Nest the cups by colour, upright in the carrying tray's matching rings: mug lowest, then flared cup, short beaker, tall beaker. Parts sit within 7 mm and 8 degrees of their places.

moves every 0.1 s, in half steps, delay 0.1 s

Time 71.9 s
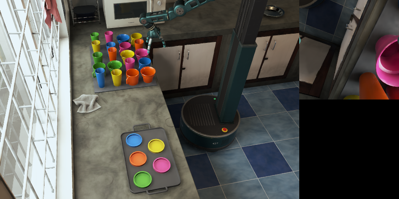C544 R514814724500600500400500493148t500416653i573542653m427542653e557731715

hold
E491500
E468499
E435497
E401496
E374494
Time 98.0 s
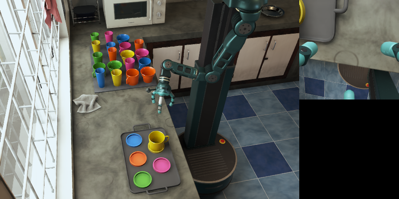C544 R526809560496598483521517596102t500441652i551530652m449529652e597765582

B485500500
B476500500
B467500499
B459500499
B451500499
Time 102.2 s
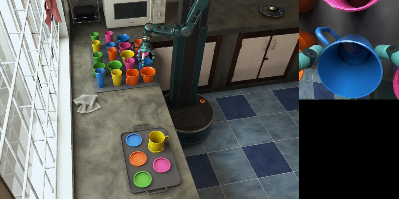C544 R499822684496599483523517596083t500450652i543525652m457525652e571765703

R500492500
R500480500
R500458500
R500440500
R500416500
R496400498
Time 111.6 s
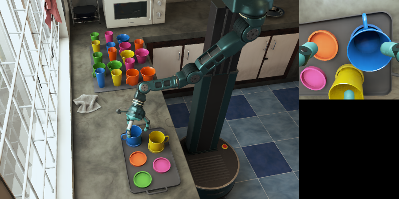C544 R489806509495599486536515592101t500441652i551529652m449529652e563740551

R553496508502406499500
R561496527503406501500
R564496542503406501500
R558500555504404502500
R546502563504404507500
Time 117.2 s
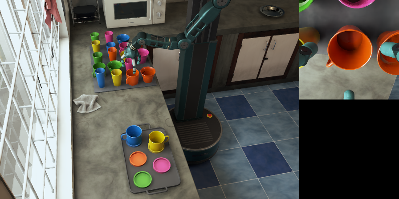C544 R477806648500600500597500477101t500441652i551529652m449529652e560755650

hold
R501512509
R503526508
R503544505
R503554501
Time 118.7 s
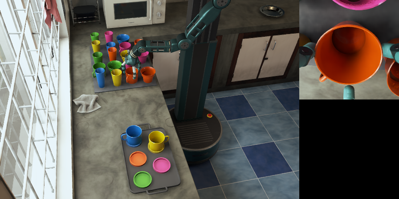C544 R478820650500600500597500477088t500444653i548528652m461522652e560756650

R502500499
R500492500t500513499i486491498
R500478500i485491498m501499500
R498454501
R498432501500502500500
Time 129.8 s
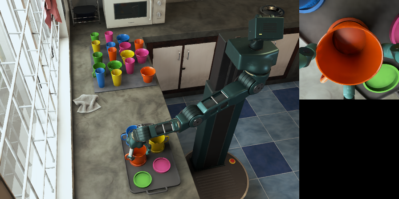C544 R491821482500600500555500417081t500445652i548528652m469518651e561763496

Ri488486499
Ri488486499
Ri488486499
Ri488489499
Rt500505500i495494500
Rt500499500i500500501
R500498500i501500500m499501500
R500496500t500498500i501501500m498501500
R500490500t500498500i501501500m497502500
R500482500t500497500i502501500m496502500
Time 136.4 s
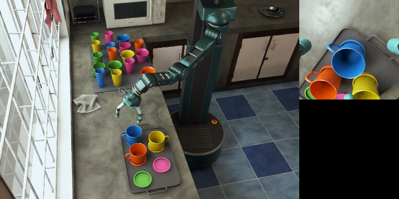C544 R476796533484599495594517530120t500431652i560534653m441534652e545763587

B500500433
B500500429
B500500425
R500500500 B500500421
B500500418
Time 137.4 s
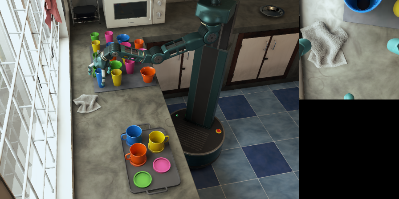C544 R428796616483599503596517479120t500431652i560534653m441534652e516763625

B500500410
B499500411
B499500413
B500500415
B500500418
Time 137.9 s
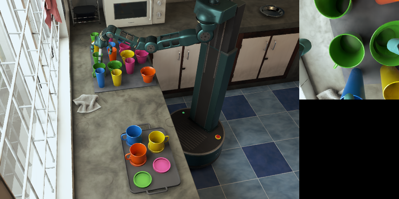C544 R424796680486599509583517447120t500431652i560534653m441534652e509763661

B500500421
B500500425
B500500429
B500500435
B500500440
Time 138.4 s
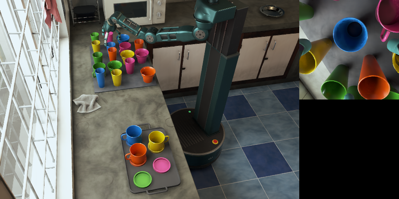C544 R435796728488599512566517427120t500431652i560534653m441534652e512763686

R498498498 B500500446
B500500451
B500500458
R500500498 B500500464
B500500471
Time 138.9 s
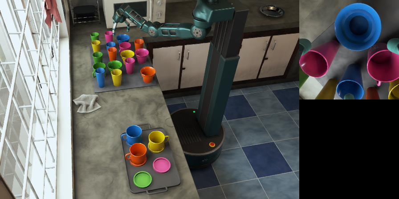C544 R448796755491599514553517417120t500431652i560534653m441534652e516763699

B500500478
R498500498 B500500486
R498500496 B500500493
hold
hold
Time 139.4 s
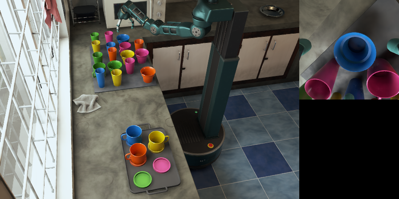C544 R455796766492599515547517413120t500431652i560534653m441534652e519763705

hold
R494514490
R488530480500498500500
R484558474
R486576476502498500500
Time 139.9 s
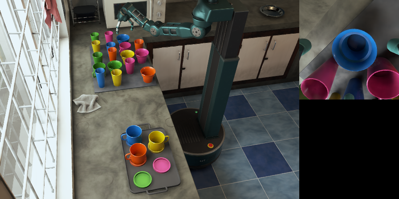C544 R453802762491599515547517414120t500431652i560534653m441534652e519766703

R492582486
R498574494
R500562500
R500548500t500502500i498499500m503499500
R500532500t500508500i493496500m507496500
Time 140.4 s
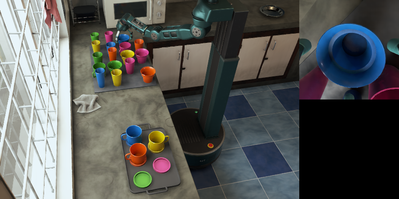C544 R452819760492598515548518414120t500431652i560534653m441534652e520772700

R500520500t500511500i490494500m511494500
Rt500510500i490494500m511494500
R500502500t500507500i490494500m511494500
Rt500494500i499499500m501500500
R500500500t500497500i495497500m503498500
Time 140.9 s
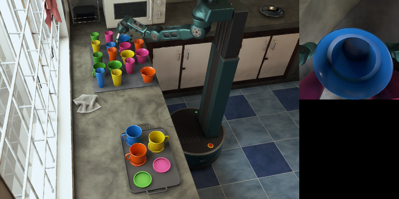C544 R452823760491598516548518414097t500440652i550529652m455526652e520773700

Rt500503501i491495500m506496500
Rt500512500i484491499m514492499
Rt500512500
Rt500514499i485491498m511494498
R500494500
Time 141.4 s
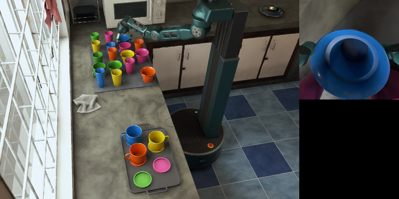C544 R452823760491598516548518414091t500440653i547527653m459524652e520773700

R500484500i485491498
R500466500t500512500
R500446500
R496420490500498500500
R490398476500494500500
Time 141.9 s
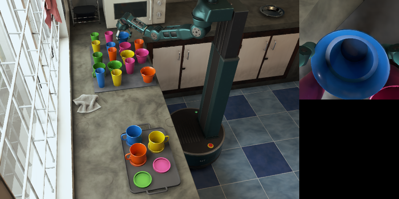C544 R452814760491598516548518414090t500441652i546527653m459524652e520772700

R480386454500490500500
R474388430498486498500
R466404404498480498500
R462424386500476500500
R464452372500474500500
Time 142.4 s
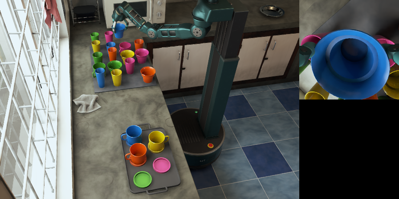C544 R444786740489598514560518422090t500441652i546527653m459524652e513765693

R468478366500474500500
R472494362498472498500
R476500362498472500500
R480500362500470500500
R486502360500470500500
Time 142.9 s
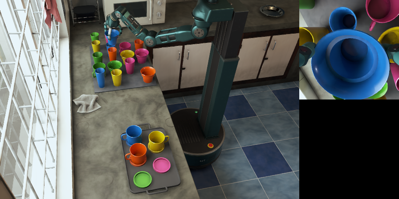C544 R437783705486598511577518439090t500441652i546527653m459524652e509771676

R490498360500470500500
R494500360498470500500
R496498360498470500500
R500500360498470498500
R504500360500470498500
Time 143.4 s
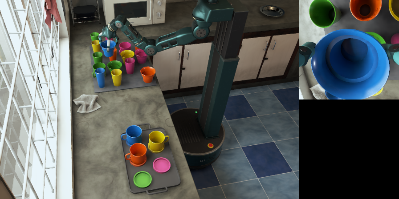C544 R436783669484598507591518462090t500441652i546527653m459524652e509775658

R508500360500470500500
R512498360498470500500
R514498360498468500500
R518498360500468500500
R520500362500470500500
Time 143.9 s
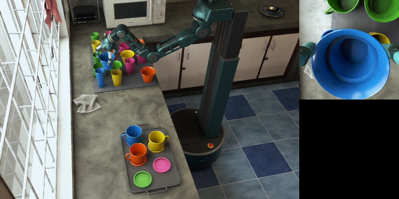C544 R439783632483598502598518489090t500441652i546527653m459524652e512776640

R524500362498470500500
R526498362498470500500
R530498364498470500500
R532498364500470500500
R536504366500470500500
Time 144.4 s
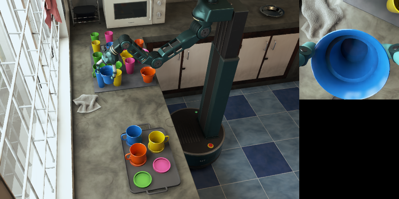C544 R446783597483598497597517515090t500441652i546527653m459524652e517774623

R540506366498472500500
R544512366498472500500i486490498
R548518368498472502500i486490498
R554522370498472502500i486490498
R558522372498472500500i486490498
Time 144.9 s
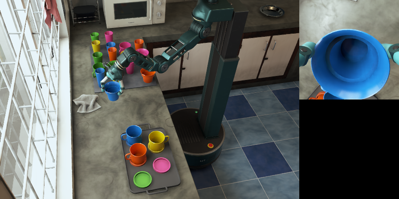C544 R458787562483598493590518539090t500441652i546527653m459524652e525771608

R562520376500472500500i486490498
R566522378500474500500i486490498
R570522380498474500500i486490498
R574522384498474500500i486490498
R572520396498476500500i486490498
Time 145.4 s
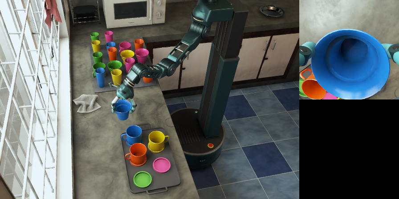C544 R475793530486598489579517559090t500441652i546527653m459524652e535765595

R564518412498480500500i486490498
R550512436498486500500i486490498
R534508460500490500500i486490498
R518504478i486490498
R506502492498498500500i486490498
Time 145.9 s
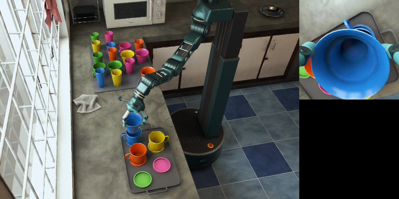C544 R487796515488598488571517568090t500441652i546527653m459524652e541760589

Ri486490498
Ri486490498
Ri486490498
Ri486490498
Ri486490498
R498500502i486490498
Ri486490498
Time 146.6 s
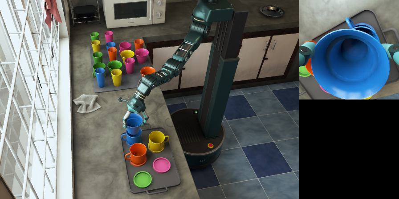C544 R487796515488598487571518568090t500441652i546527653m459524652e541760588

Ri486490498
Ri486490498
Ri486490498
R502502502i486489498
R504514508502500502500i486489498
R506532512504500502500i486489498
R504554510i486489498
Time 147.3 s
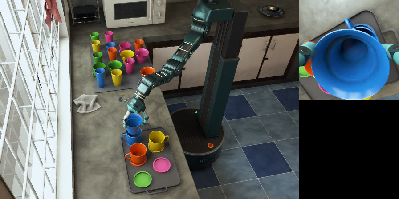C544 R487797516487598487571518568090t500441652i546527653m459524652e541761589

R502568504i486489498
R500568502i486489498
R500554500i486489498
R500538502i486489498
R500522500i486489498
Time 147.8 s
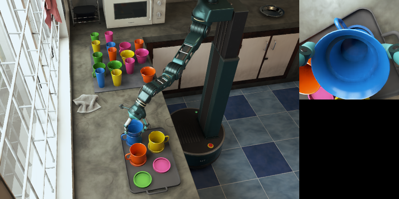C544 R488813517487598489571517569090t500441652i546527653m459524652e543769591

Ri486489498
Ri486489498
Ri486489498
Ri486489498
Rt500509500i490492499m508496499
Rt500503500i496497500m503499500
R500498500t500499500i501500500m499500500
R500496500t500499500i501501500m499501500
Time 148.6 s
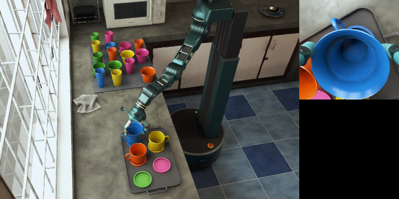C544 R488815517487598489571518568092t500439652i547527653m459524653e543769591

Rt500498500i501501500m498501500
R500496500t500498500i502501500m498501500
R500494500t500495500i505503500m494504500
R500486500t500492500i509505500m486508500
R500476502t500495500
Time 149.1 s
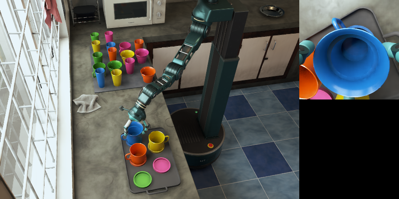C544 R488813517487598488571518568105t500434652i553530653m452528653e543769591

R498452502t500499500
R494434506t500511500i497499499m503498499
R480432518500504500500t500512500i491495500m510494500
R460448538502510500500t500509500i490494500
R434468564502516500500t500505500i495497500m505497500
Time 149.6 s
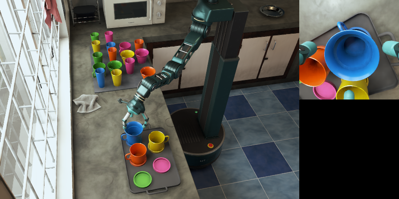C544 R484799521486598489573518566098t500442652i550529653m452528653e540765591

R416488586500520498500t500505500i496498500m502499500
R408500602500524498500t500498500i496498500m504498500
R406500610502526500500i498499500m501500500
R410500616502526500500t500501500
R414500620502526498500t500504500i497498500m503498500
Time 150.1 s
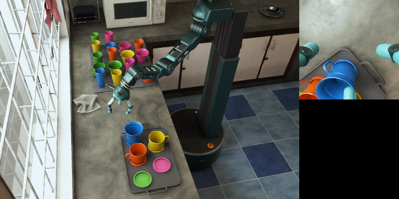C544 R461798546485599493585517550092t500442652i546526653m455526653e529768602

R420498622500526498500t500508500i492495499m508495499
R424498624500526500500t500501500i499500500m499500500
R430500628500526500500t500501500i503502500
R434500630502526498500t500499500
R438498632502528498500
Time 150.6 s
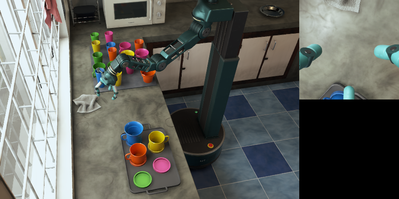C544 R442798579485599496594515529088t500447652i545526652m455526653e518771617

R444498634502528500500
R450500638500526500500
R454500640500526500500
R458500640500528498500
R464500640500528498500
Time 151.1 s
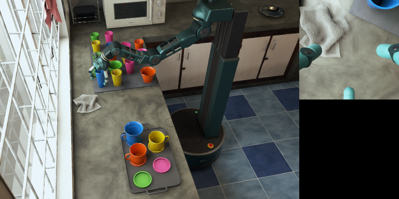C544 R429798614486599499599514505089t500447652i546527652m455526653e511772634

R470500642502526498500
R474498644502526500500
R480498646500526500500
R484498646500528500500
R490500646500528498500
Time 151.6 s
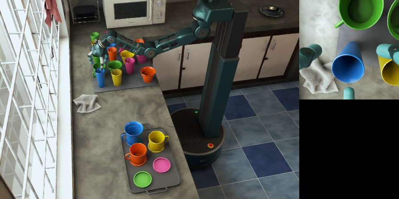C544 R422797652487599503597513481089t500447652i546527652m455526653e507770652

R494500646500526498500
R502500644500526500500
R506498644500526500500
R514498646500526500500
R518498646500526498500
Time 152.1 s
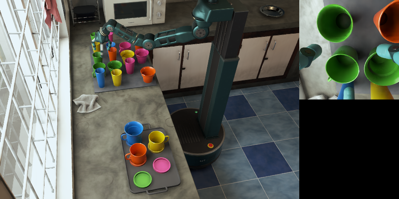C544 R423797689489599505590512459089t500447652i546527652m455526653e506766670

R524500642500526498500
R528500638500526500500
R530506620502522500500
R528510598502518500500
R520516566500512500500
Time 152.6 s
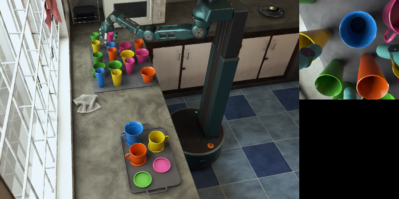C544 R429798720491599506581511442089t500447652i546527652m455526653e508762684

R514518540500508500500
R506512516
hold
hold
R500500500
hold
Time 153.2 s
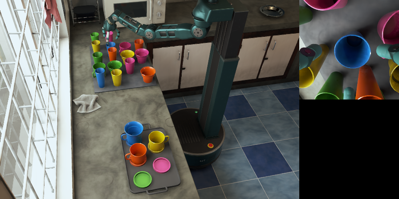C544 R432801728491599507578511438089t500447652i546527652m455526653e510762689

R500502500t500501500i499499500m501499500
R502512502500502500500m501500500
R504526504
R504542504
R500552502
R500554500
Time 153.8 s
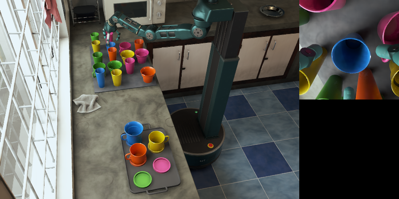C544 R432807728492599507578511438088t500448652i545526652m455526653e511765689

R500544498t500503500i498499500m502499500
R500528498500500500500t500508500i493496500m507496500
R500516498t500512500i490494500m510494500
R500508500t500512500i490494500m510494500
Rt500510500i490494500m510494500
